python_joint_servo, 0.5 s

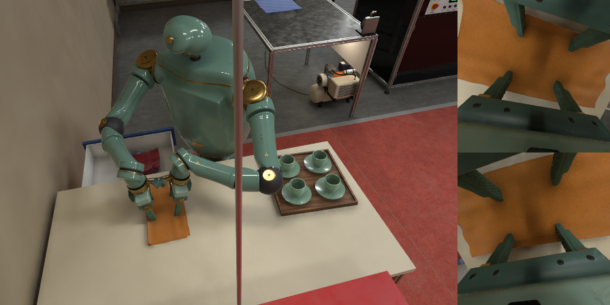R joints 77 2 -70 73 108 -119 -31, 511 39 816, -10 9 -99, 68 73 0, 84. L joints 75 39 -80 121 90 -100 69, 452 101 816, 20 -17 -97, -66 -75 0, 84. Torso joints 239. Base. Camera 968 669 1774, -61 -38 -69, -51 86 -2
right.servo_j([1.346, 0.039, -1.228, 1.277, 1.889, -2.082, -0.549])
right.gripper.move(0.084)
left.servo_j([1.317, 0.677, -1.388, 2.117, 1.570, -1.742, 1.210])
left.gripper.move(0.084)
torso.move(0.239)
base.move(0.000, 0.000, 0.000)

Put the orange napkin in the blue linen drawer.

right.servo_j([1.336, 0.036, -1.228, 1.268, 1.875, -2.072, -0.561])
left.servo_j([1.310, 0.674, -1.389, 2.108, 1.560, -1.735, 1.201])
